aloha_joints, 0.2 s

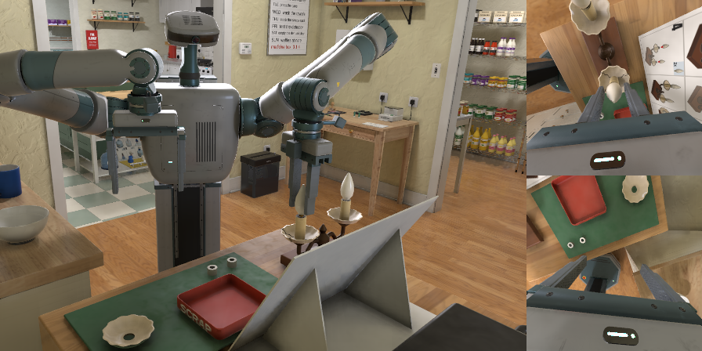R joints 114 34 -90 112 -67 94 -100, 507 -126 1132, 0 0 -100, 0 -100 0, 128. L joints -41 146 43 112 124 -66 164, 541 221 1081, 0 0 -100, 94 35 0, 47. Torso joints 686. Base. Camera 1479 -106 1473, -92 23 -31, 23 97 4
[-0.714, 2.551, 0.754, 1.955, 2.165, -1.146, 2.863, 0.36, 1.991, 0.588, -1.574, 1.962, -1.162, 1.648, -1.752, 1.00, 0.686, 0.000, 0.000, 0.000]

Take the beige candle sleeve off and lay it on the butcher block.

[-0.802, 2.486, 0.890, 1.956, 2.084, -1.244, 2.414, 0.36, 1.990, 0.588, -1.575, 1.963, -1.163, 1.647, -1.752, 1.00, 0.686, 0.000, 0.000, 0.000]
